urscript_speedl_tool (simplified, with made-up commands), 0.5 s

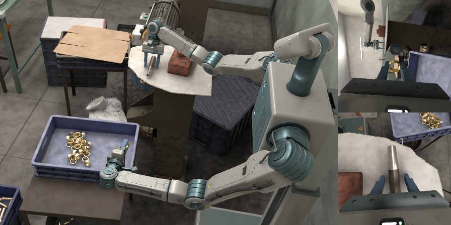R 2 1183 1598, -5 95 -30, -99 0 15, 53. L -90 1232 1066, 23 14 96, -2 99 -14, 31. Camera 2103, 6 69 72, 100 -8 0

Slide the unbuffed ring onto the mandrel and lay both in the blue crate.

right: speedl(in_tool([0.001, -0.001, 0.000, 0.00, 0.00, 0.00]), a=5)
right: rq_move(255)
left: speedl(in_tool([0.000, 0.000, 0.000, 0.00, 0.00, 0.00]), a=5)
left: rq_move(255)
